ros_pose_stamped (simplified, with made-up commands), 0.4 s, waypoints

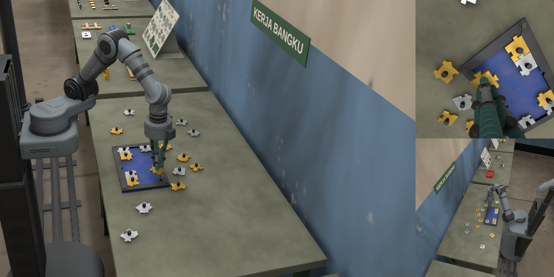R 444 -173 67, 1 0 -100, -99 -15 -1, 12. Base. Camera 218 -1612 1074, 24 82 -52, 97 -24 6
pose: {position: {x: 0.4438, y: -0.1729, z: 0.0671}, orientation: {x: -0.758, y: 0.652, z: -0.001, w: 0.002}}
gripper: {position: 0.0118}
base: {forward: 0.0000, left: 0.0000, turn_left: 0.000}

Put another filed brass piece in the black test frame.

pose: {position: {x: 0.4292, y: -0.0371, z: 0.0662}, orientation: {x: -0.778, y: 0.628, z: 0.003, w: -0.001}}
gripper: {position: 0.0000}
